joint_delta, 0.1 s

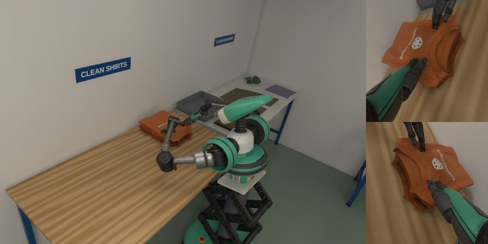R joints 94 60 -82 104 85 -65 4, 540 -200 873, -13 -11 -99, 76 63 -17, 29, tips 56 104 74, 27 143 96, 4 154 101, -18 145 97, -40 124 84. L joints 75 39 -59 105 62 -83 24, 533 84 874, -15 10 -98, -82 54 18, 29, tips 56 -104 74, 28 -142 95, 4 -154 101, -17 -145 97, -40 -123 85. Torso joints 181. Base. Camera -478 1256 1964, 53 -68 -51, -74 -67 11

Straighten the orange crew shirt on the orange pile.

R513477496480511452497485t500500500i500500500m504491510r500500501l500499501 L519476494469527458490485t500500500i500499500m504509510r500500500l500500500 B500500500
